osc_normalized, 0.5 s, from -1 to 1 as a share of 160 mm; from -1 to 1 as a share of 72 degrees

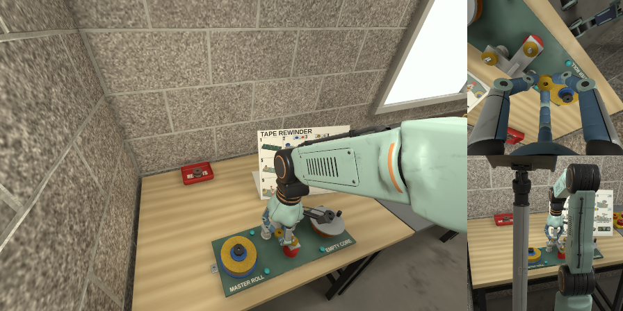R 362 52 123, -1 0 -100, -50 86 0, 23, tips 0 -19 146, 18 10 146, -17 9 146. Base. Camera 65 205 619, 81 -5 -58, -6 -100 0

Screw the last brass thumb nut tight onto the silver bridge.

[0.341, 0.076, -0.062, 0.003, 0.001, 0.639, 0.87, 0.000, 0.000, 0.000, 0.000, 0.000, 0.000, 0.000, 0.000, 0.000, 0.000, 0.000, 0.000]
